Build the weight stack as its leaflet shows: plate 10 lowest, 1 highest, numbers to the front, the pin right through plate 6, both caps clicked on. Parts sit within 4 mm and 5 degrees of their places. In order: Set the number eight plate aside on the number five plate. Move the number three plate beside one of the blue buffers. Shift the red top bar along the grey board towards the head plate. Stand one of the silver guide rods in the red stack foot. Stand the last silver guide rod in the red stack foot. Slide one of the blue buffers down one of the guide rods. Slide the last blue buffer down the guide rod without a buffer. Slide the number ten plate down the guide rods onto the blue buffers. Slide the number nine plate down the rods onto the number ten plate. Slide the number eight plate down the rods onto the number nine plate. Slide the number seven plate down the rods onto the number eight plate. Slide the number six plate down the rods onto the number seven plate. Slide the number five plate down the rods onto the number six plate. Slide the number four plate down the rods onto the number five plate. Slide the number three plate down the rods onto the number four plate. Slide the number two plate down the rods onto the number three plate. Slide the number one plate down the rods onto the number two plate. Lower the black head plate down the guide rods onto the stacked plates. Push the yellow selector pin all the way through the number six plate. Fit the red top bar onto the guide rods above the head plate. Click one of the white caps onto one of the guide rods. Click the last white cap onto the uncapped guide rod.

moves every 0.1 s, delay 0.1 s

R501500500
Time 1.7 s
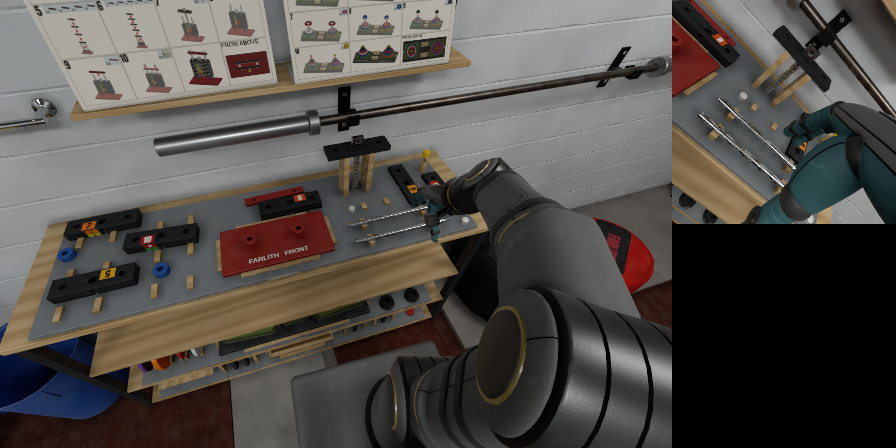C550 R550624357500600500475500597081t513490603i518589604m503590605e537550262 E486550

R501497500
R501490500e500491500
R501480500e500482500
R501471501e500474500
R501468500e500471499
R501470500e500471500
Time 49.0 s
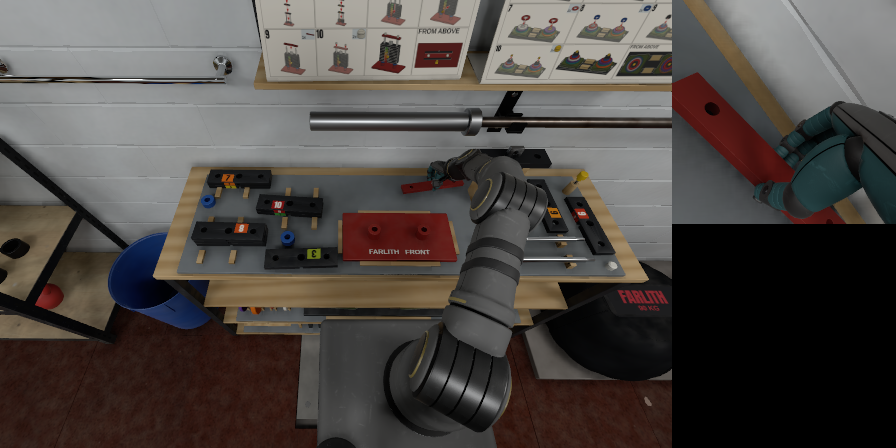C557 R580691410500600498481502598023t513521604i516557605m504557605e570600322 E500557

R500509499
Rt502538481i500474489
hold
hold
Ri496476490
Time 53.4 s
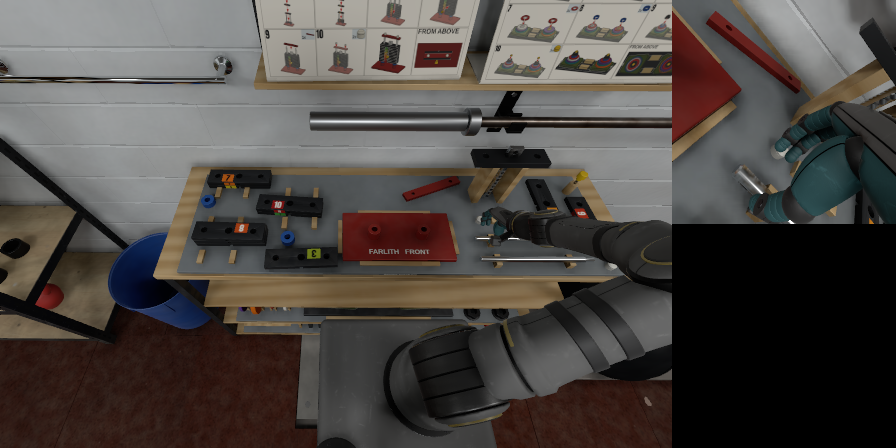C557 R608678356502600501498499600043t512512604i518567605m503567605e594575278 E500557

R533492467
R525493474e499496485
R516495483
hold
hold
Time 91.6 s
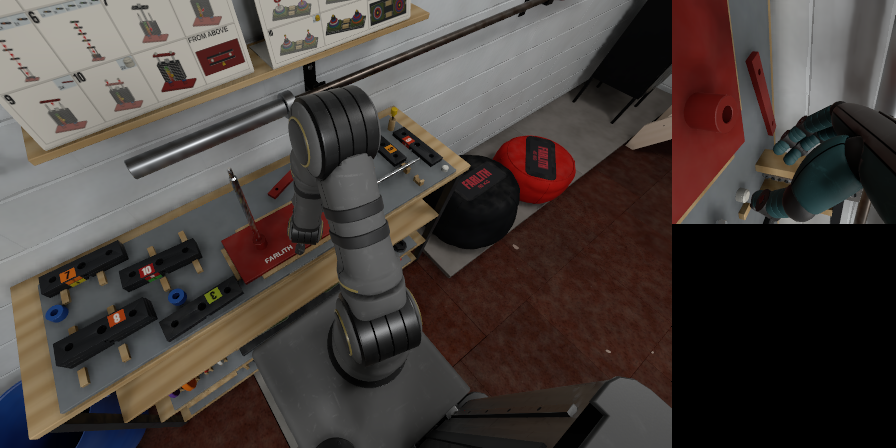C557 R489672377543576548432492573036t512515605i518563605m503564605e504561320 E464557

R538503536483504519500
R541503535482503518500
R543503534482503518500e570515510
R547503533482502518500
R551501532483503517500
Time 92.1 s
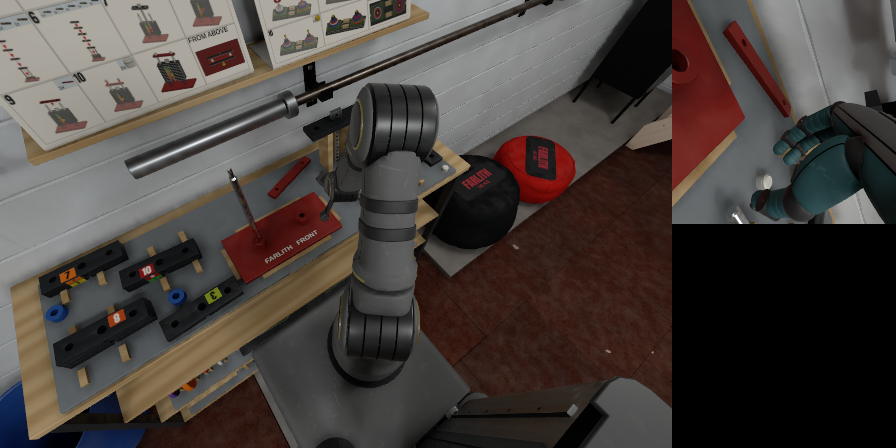C557 R502675391524594526438495578036t512515605i518563605m503564605e522563324 E464557

R554499530485503516500
R553497528487503515500
R548497523489503512500
R539497517492503509500
R525498510495502506500
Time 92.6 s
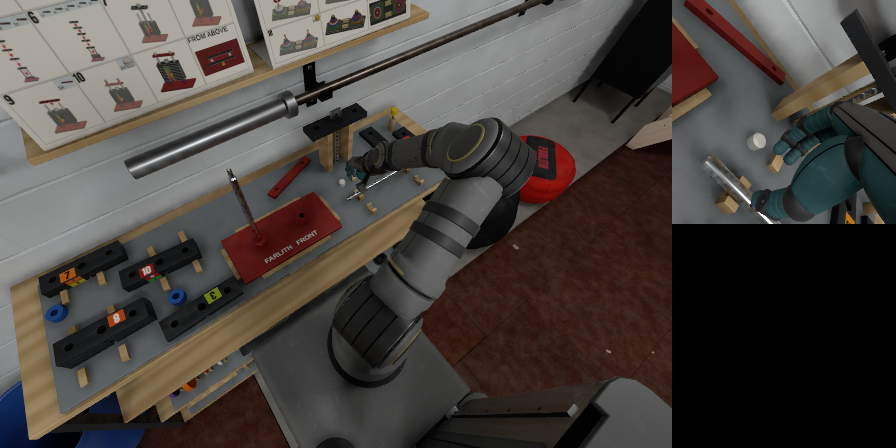C557 R520675401505600504441499581036t512515605i518563605m503564605e555578323 E464557

R513499505
hold
hold
hold
hold
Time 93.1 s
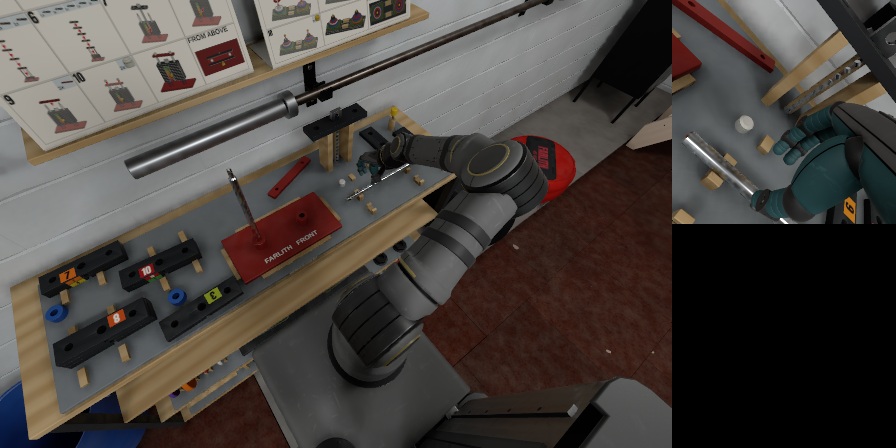C557 R526675404500600500443500582036t512515605i518563605m503564605e561584321 E464557

hold
R500500500
R499500501
R499501501
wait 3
R508502506t500501500i500499500m500499500
R516506513
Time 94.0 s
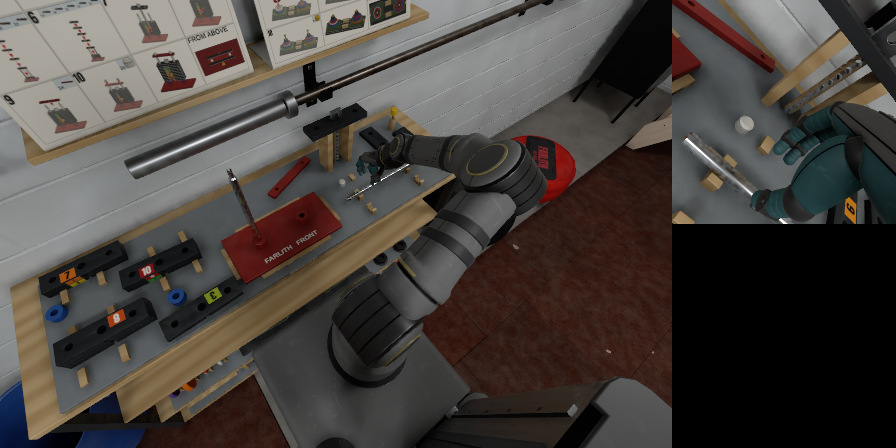C557 R526675404500600500443500582036t512515605i518563605m503564605e561584322 E464557

R526511522
R533515527
R533519527500500499500
R530521524
R522525517
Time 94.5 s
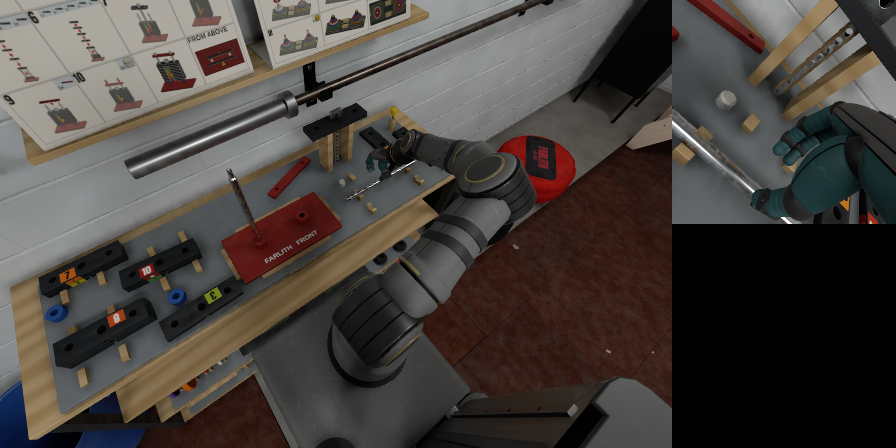C557 R534678410499600500443500582034t512516605i518562605m503563605e563594325 E464557

R515526511500500500500
R508526505
R504522502
R502515500
R501508500
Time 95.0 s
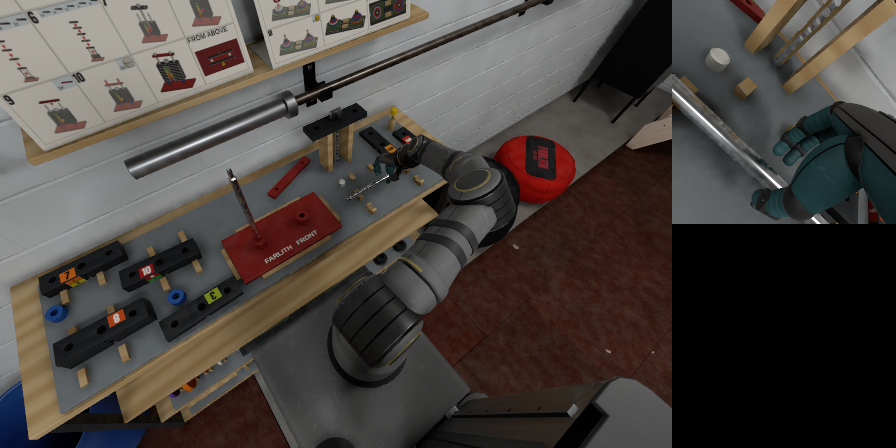C557 R541689416500600499442500582034t512516605i518562605m503563605e563605328 E464557

hold
hold
hold
R500499501t500503500i500497500m500497500
Rt500505500i500495500m500495500
R500499502t500505500i500495500m500495500
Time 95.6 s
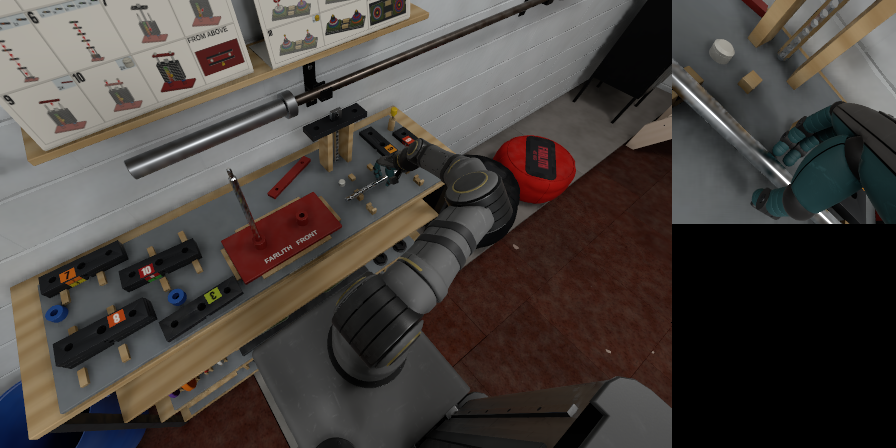C557 R541691416500600500442500582032t512517605i518561605m503561605e563606328 E464557

R500499501t500505500i500495500m500495500
Rt500505500i500495500m500495500
Rt500505500i500495500m500495500
Rt500505500i500494500m500495500
Rt500505500i500494500m500495500
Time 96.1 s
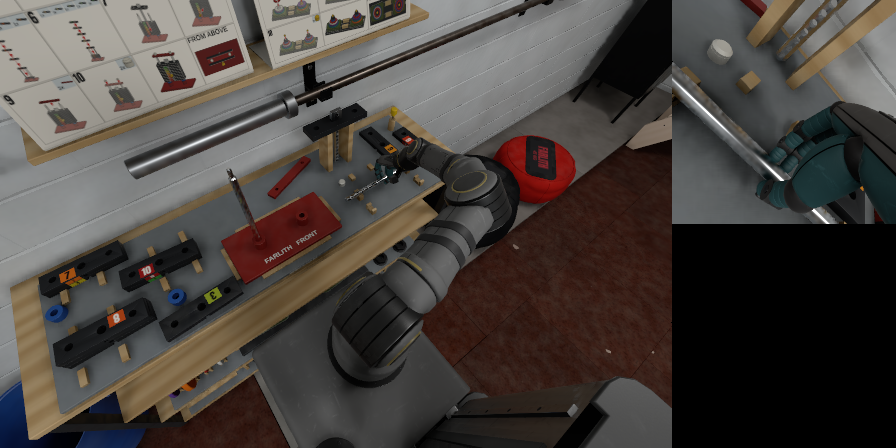C557 R541691417500600500443500582017t513524605i518553606m503554605e563606329 E464557

Rt500505500i500494500m500495500
Rt500503499i500497499m500499499
R501499500t501511496i500493497m500497498
R501494500t502518493i499489495m500495497
R501488500t502520493i499487495
R501487500m501493497
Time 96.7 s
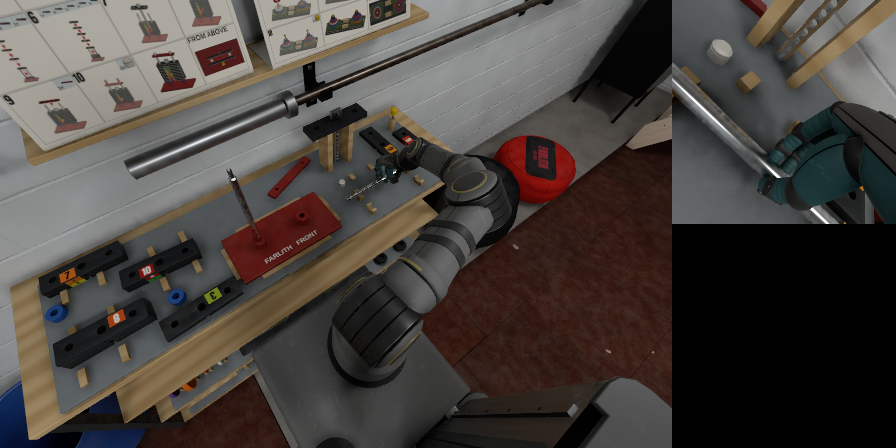C557 R541691416500600500442500582011t513527604i518550606m503551605e563606329 E464557

hold
R500493500i500486495
Rt502518493
R500496500
hold
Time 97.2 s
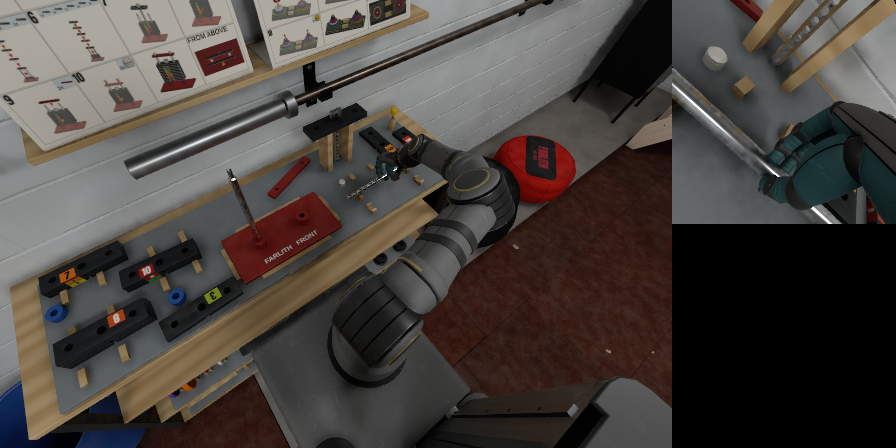C557 R541688416500600500443500582011t513527604i519550606m504551605e563604328 E464557

hold
hold
hold
R501497499
hold
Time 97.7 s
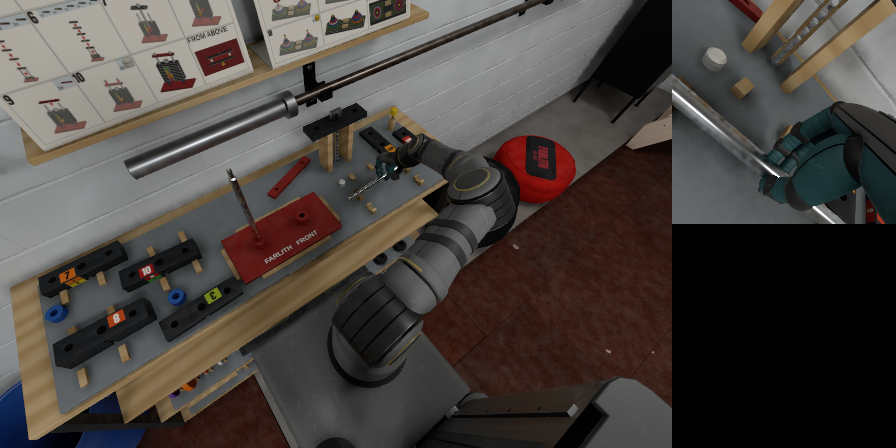C557 R541688416500600500442500582011t512527604i519550606m504551605e563604328 E464557

hold
hold
hold
R501489499502499499500
R501479498504499497500
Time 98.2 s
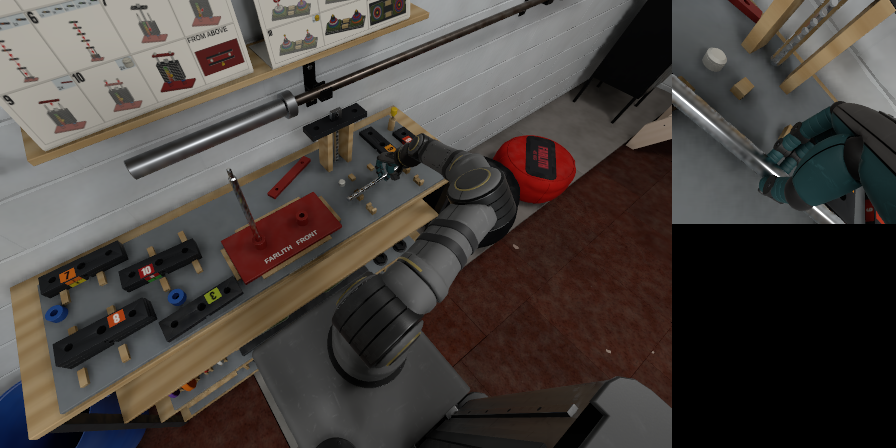C557 R541687416500600500442500582011t512527604i519550606m504551605e563604328 E464557

R502467496507498494500
R503459494510497491500t503519493
R505455491513495488500
R506453490516494486500
R507453489517494485500
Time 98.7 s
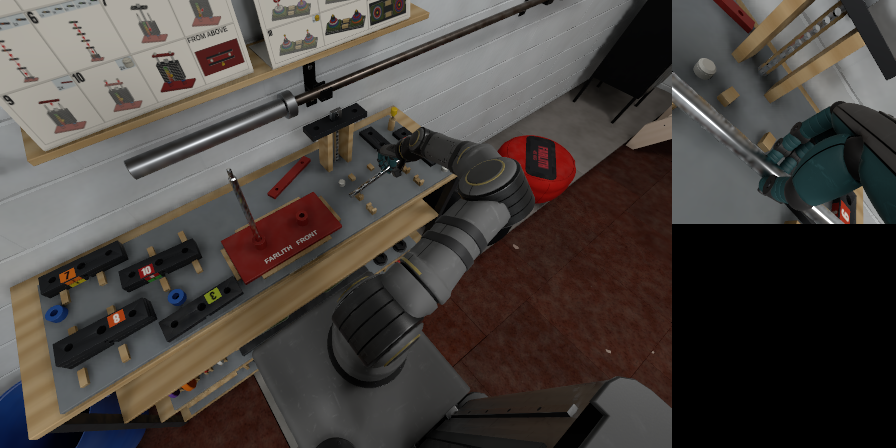C557 R542676415508599510440497580011t513527604i519550606m504551605e564593323 E464557

R506454488517494485500
R506455488517494485500
R506456488518493484500
R507456489518493484500
R507455489518494485500
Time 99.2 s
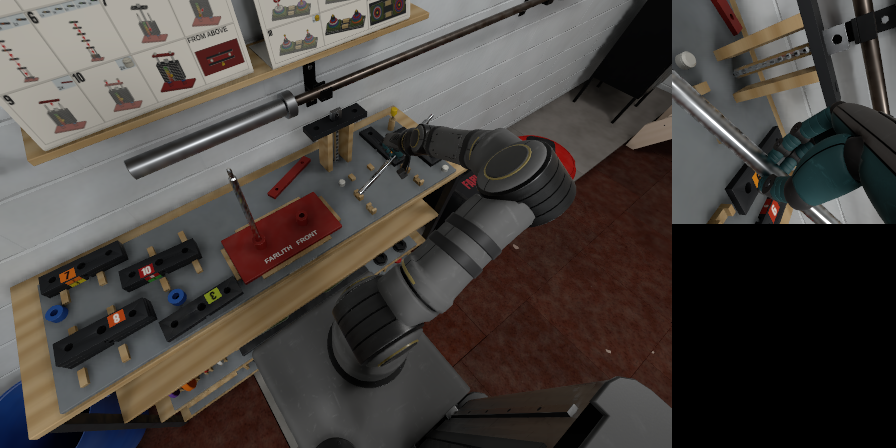C557 R545659412526591534432492573011t513527604i519550606m504551605e562576313 E464557

R507456490516494486500
R507458490514495488500
R506463491511496490500
R506469493509497492500
R504479496
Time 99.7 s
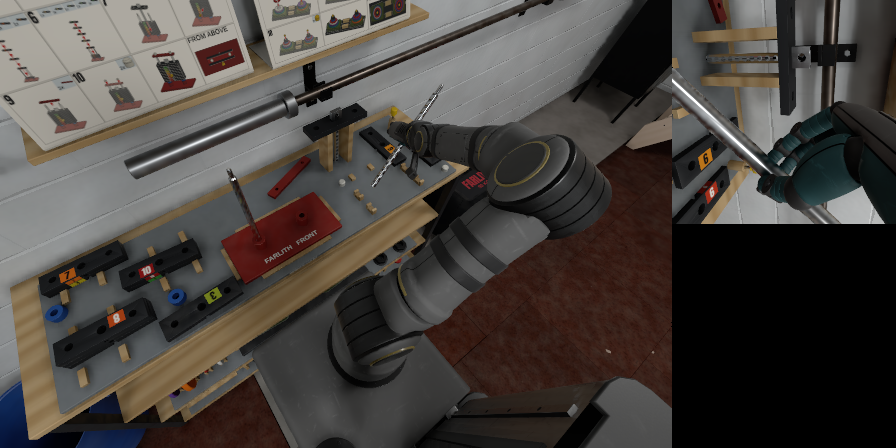C557 R548642409538575554425490566011t514527604i519550606m504551605e558565302 E464557

R503488498503499497500
hold
hold
hold
B500501500
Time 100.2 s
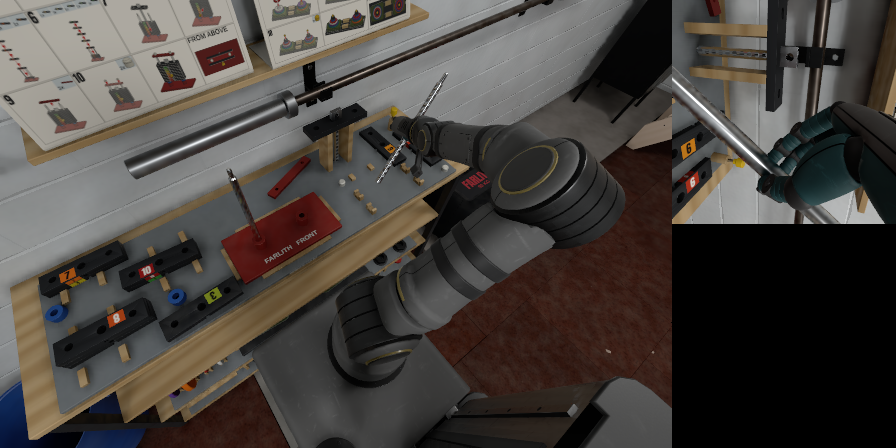C557 R549637408540570558424491564011t514527604i519550606m504551605e557563299 E464557

B500506500
B500516500
B501529500
R497497498 B501540501
B501550501
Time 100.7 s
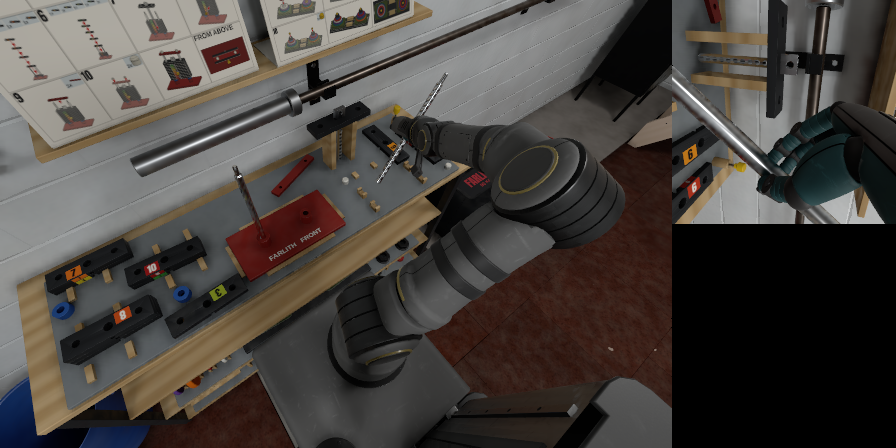C557 R549637407540571558424491564011t514527604i519550606m504551605e556563298 E464557

B501558501
B500568502
B501571501
B502570501
B501569501
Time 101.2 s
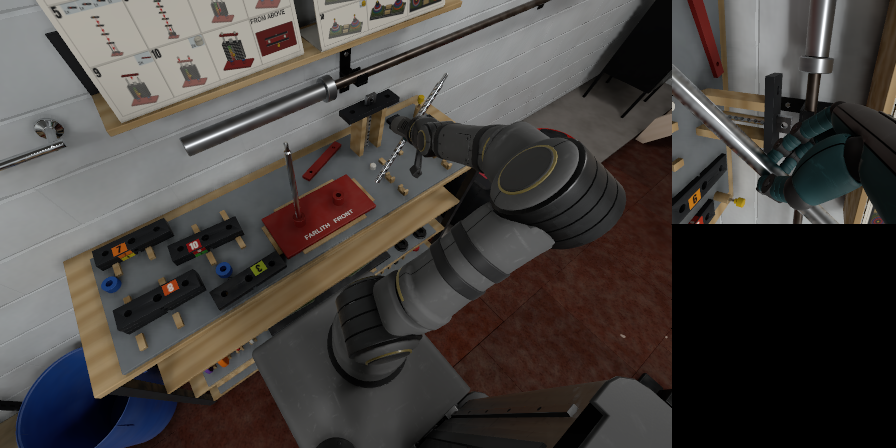C557 R549637408540570558424491564011t514527604i519550606m504550605e557563299 E464557

B501566500
B501561500
B501553500
R501499500 B501544501
B501534500
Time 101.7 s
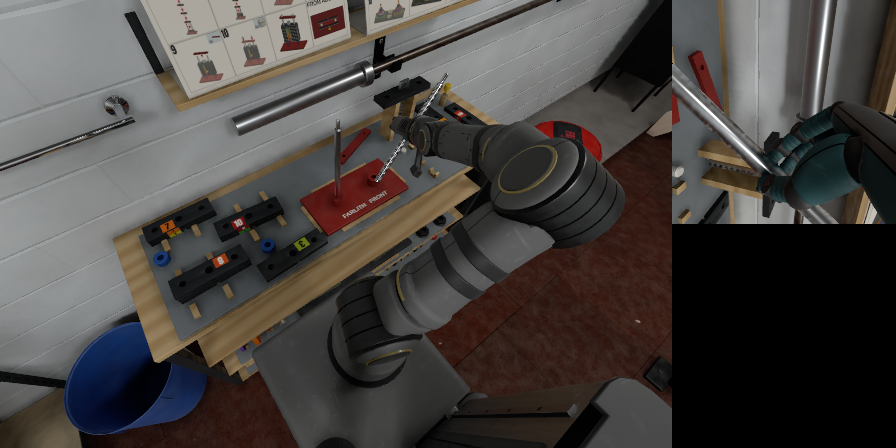C557 R549637408541570558424491564011t514527604i519550606m504550605e557563299 E464557

B500522500
hold
hold
hold
hold
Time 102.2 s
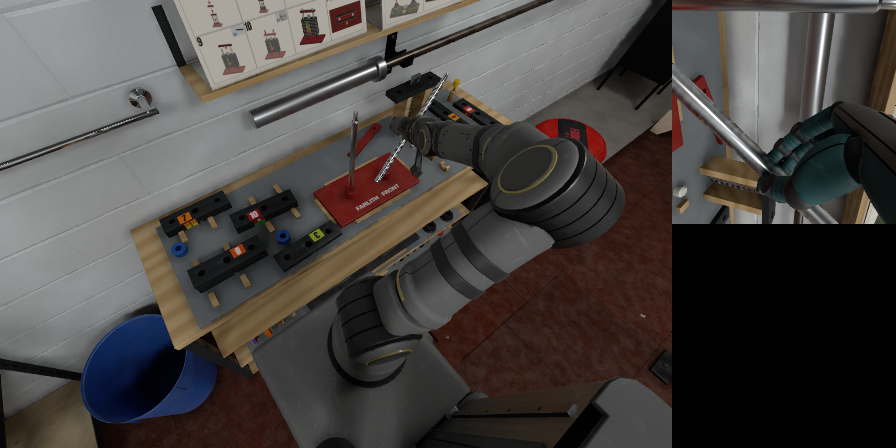C557 R549637408540570558424491564011t514527604i519550606m504550605e557563298 E464557

hold
hold
hold
R497499502502499498500
R495500505505498496500
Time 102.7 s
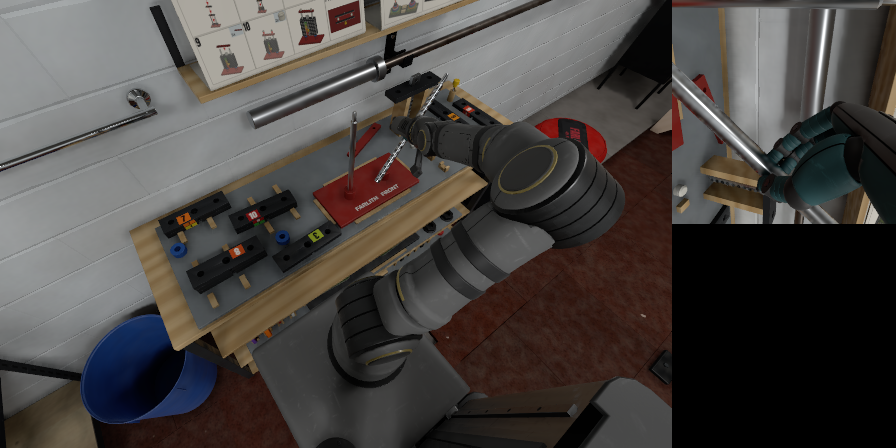C557 R549637408540571558424491564011t514527604i519550606m504550605e557563298 E464557

R493501508508497493500
R492501509511497490500
R492501510514496487500t501519493i498486494m500495498
R491502511516495486500
R491504511517495485500
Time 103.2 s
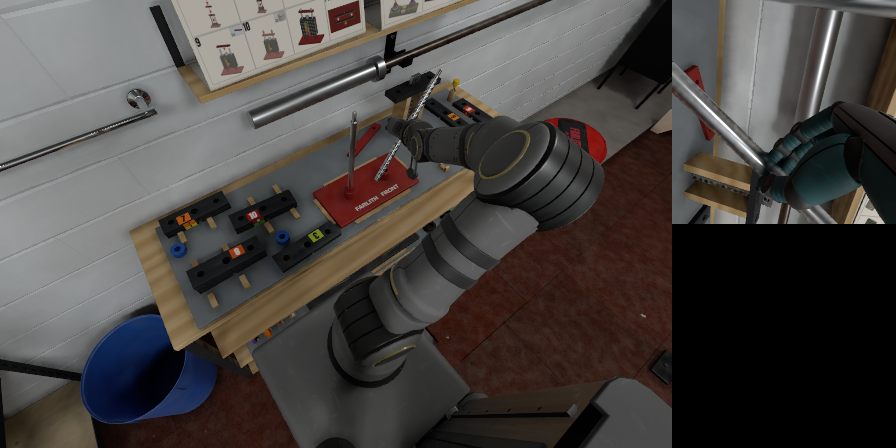C557 R547638411544560567421491560011t514527604i519550606m504550605e552561303 E464557

R491505510517495484500
R491507509517495484500
R492507509518494484500
R492510509518494485500
R493511509518494485500
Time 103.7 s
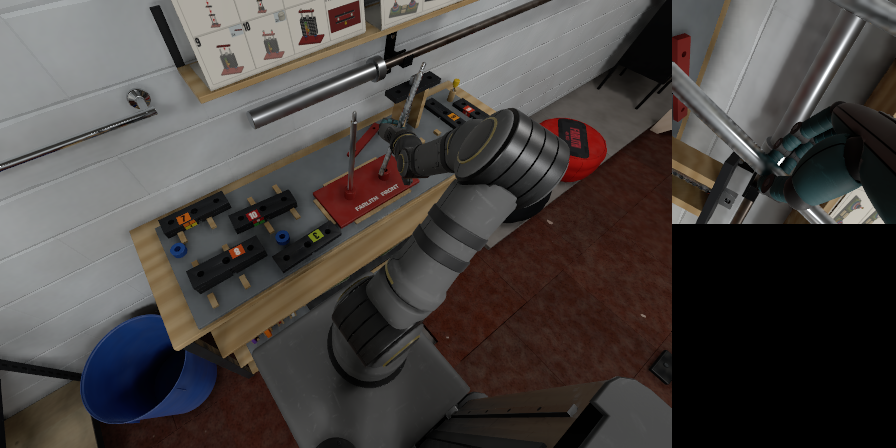C557 R544640416548533581415495553011t514527605i519550605m504551605e550565312 E464557

R493513507516495486500
R494514504514495488500
R496513502512496490500e511525515
R497512501509497492500
R499507500
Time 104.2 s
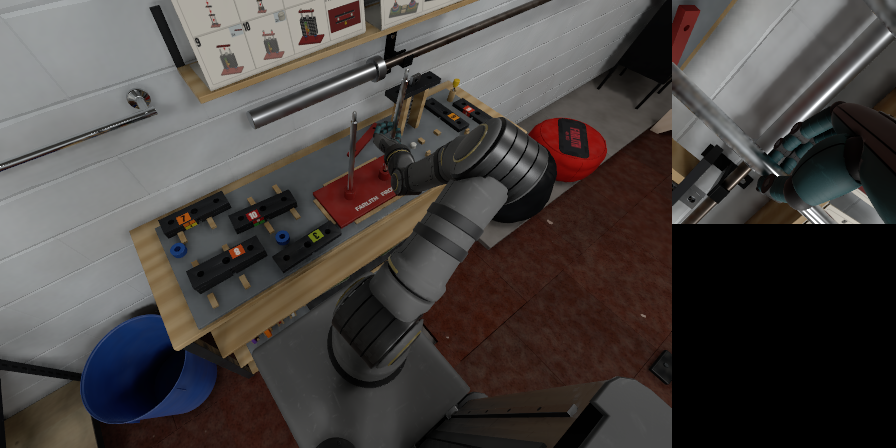C557 R542644419546507589411500546010t514527604i519550606m504551605e554575320 E464557

hold
hold
R499499499501500500500
hold
hold
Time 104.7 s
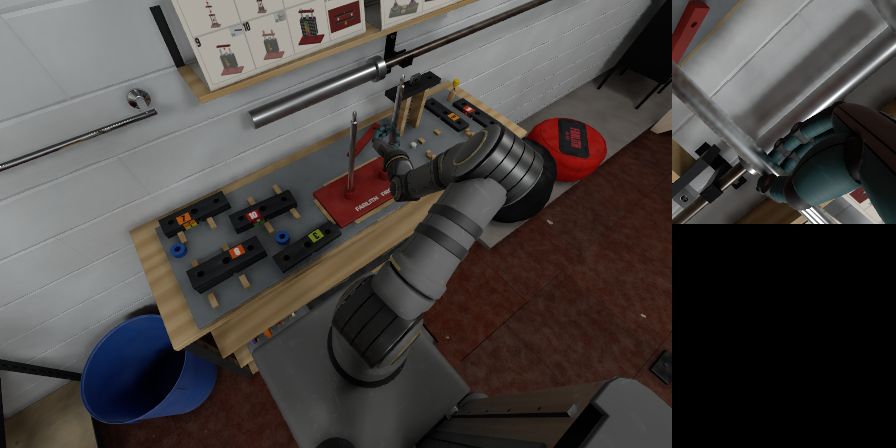C557 R542646420545501589411502545010t514527604i519550606m504551605e555578322 E464557

hold
hold
hold
R499497498
hold
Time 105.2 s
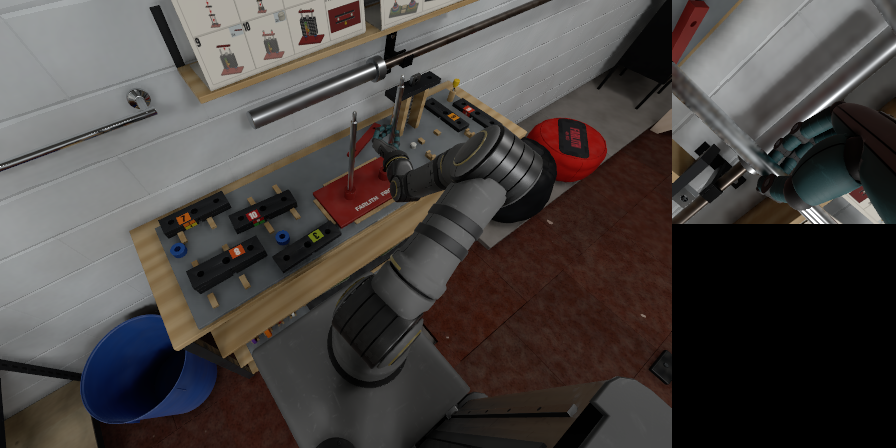C557 R542646420545500589411501545010t514527604i519550605m504551605e556579322 E464557

hold
hold
R499498499t500519493
hold
hold
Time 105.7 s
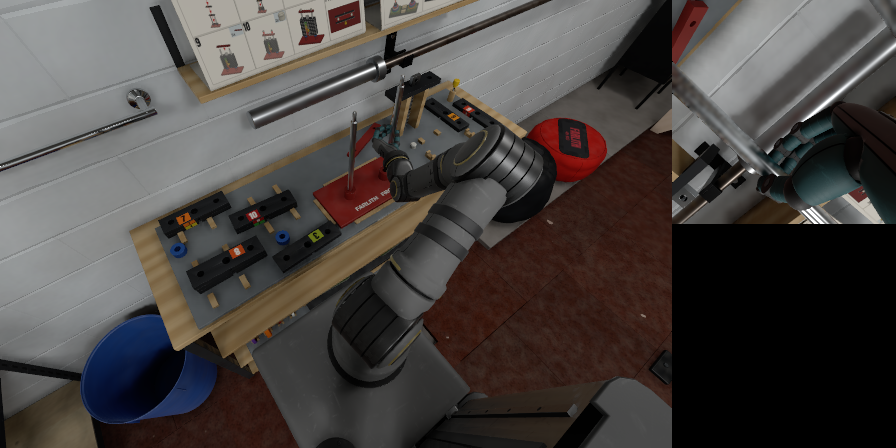C557 R542646419545500589411501545010t514527604i519550605m504551605e555578322 E464557

R498500499
R498501500
R497502500
R497502501
R497503500
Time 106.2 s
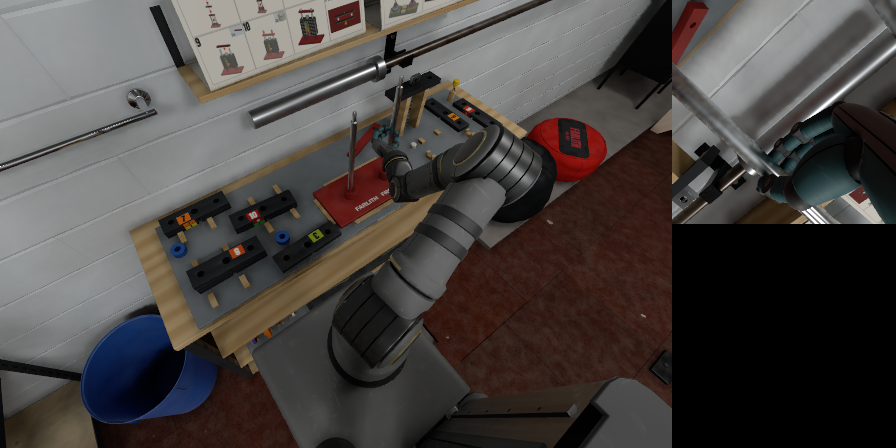C557 R541647420545500589411501545010t514527604i519550605m504551605e555579322 E464557

R498503500
R499504499
R499503499
hold
R499500499
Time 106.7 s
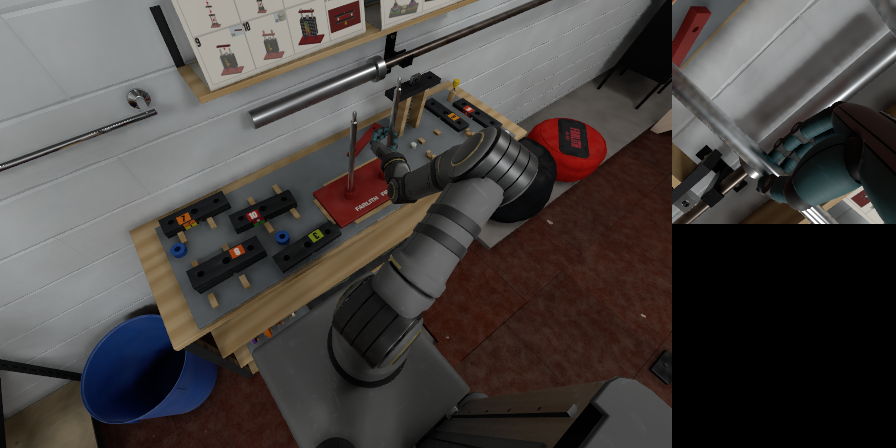C557 R541649420545500589411501545010t514527604i519550605m504551605e556580323 E464557

hold
hold
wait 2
R500501498
R501504497
R501508496
